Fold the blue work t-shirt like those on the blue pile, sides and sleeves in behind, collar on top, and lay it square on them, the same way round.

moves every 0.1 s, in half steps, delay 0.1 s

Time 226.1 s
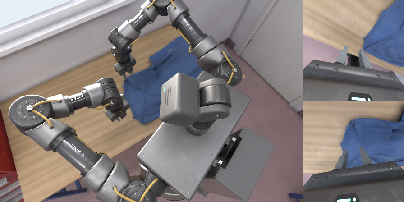C566 R455717381501600500569500573037e499617407 L453717318500600500568500573035e410621282

B500500548
R504500502 B500500538
B500500527
B500500516
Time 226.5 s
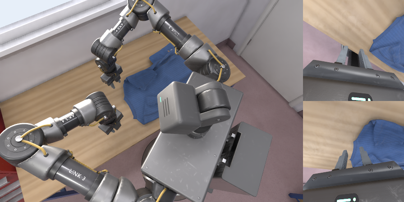C566 R442717369501600500558500581037e484617402 L448717306500600500558500582035e410621266

R503500504 L503500504 B500500507
hold
hold
hold
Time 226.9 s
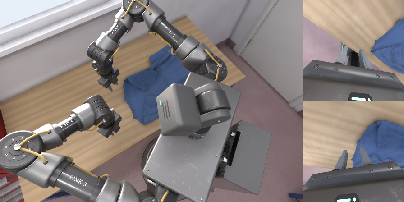C566 R441717367501600500557500582037e483617401 L448717305500600500556500583035e410621265

hold
R500500500500500500497 L500500500
R501502503500502500500 L505502504500502500500
R502506510500504500500 L511504510500504500500
